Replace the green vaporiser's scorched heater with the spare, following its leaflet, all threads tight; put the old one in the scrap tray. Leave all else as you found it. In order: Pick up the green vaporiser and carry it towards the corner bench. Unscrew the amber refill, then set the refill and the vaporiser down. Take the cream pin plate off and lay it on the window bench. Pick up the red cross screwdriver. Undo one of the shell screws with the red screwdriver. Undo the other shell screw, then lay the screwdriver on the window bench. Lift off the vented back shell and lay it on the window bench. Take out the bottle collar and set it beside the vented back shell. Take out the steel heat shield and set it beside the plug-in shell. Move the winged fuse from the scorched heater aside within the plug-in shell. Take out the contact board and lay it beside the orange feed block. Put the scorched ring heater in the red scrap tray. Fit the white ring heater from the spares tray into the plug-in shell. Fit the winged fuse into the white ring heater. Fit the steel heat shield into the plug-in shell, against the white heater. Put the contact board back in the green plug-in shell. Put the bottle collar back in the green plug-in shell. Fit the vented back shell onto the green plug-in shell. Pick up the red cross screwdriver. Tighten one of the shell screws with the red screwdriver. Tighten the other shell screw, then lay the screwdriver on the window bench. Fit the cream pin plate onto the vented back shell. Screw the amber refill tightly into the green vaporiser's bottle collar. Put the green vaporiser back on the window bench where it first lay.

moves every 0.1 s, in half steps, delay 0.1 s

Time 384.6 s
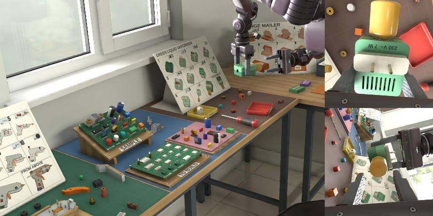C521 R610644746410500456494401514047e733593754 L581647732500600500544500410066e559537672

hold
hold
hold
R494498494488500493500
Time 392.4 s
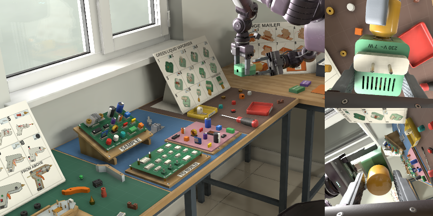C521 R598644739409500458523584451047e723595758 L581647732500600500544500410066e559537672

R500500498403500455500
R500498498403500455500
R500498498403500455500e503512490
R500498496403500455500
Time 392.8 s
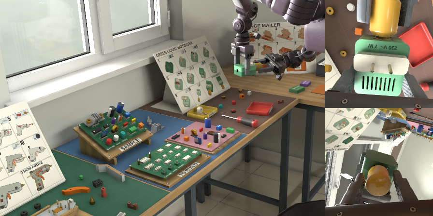C521 R598644740409500458542517411047e725598755 L581647732500600500544500410066e559536672

R498498498405500455500
R500500498403500455500
R500498498403500455500
R500498496403500455500e501514490
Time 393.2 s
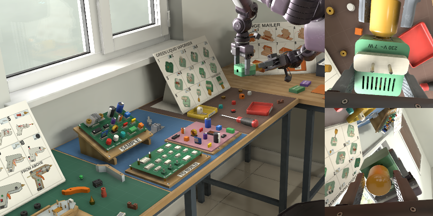C521 R598644740409500458534439428047e727602751 L581647732500600500544500410066e559536672

R500498496403500455500
R500498496403500455500
R498498498403500455500
R500498498403500455500
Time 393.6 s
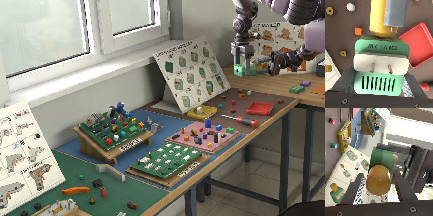C521 R598644739409500458503400492047e728606748 L581647732500600500544500410066e559537672

R500498496411500459500e497516488
R500498496446500476500
R500500498483500491500
hold
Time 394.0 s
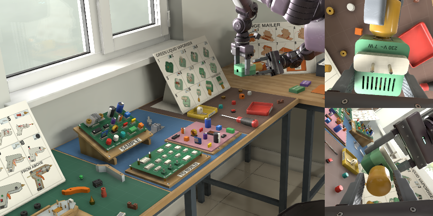C521 R598644739410500457480412542047e729608746 L581647732500600500544500410066e559537672

R500498498502500500460
R500498498500500502460
R500498498500500502460
hold
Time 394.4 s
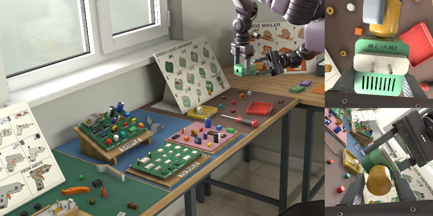C521 R598644739410500457480412544047e728608746 L581647732500600500544500410066e559537672

hold
R500498496500500498463
hold
hold
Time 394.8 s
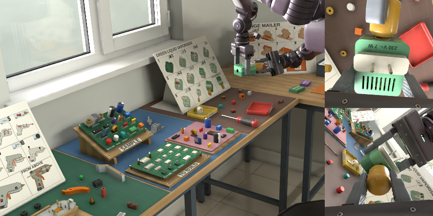C521 R598644739410500457479412544036e729608746 L581647732500600500544500410066e559537672

hold
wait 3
R500498498543500519500
R500498498585500541500
R500500498597500545500
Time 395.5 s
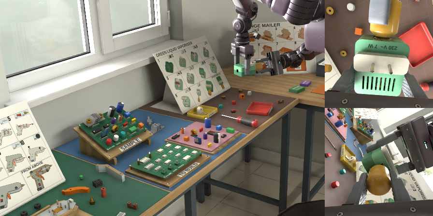C521 R598644740409500458494401513036e728606747 L581647732500600500544500410066e559537672

R500500498597500545500e490482521
R500500496599500544500
R500498496599500544500
R500498496597500543500
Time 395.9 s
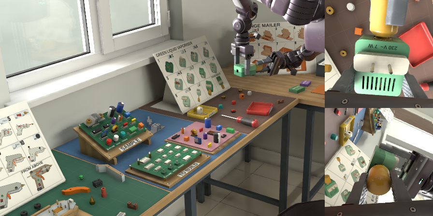C521 R598644740409500458527422443036e728602751 L581647732500600500544500410066e559537672

R500500496597500545500
R500500498599498546500e487484517
R500500498599500544500
R500500498597500543500
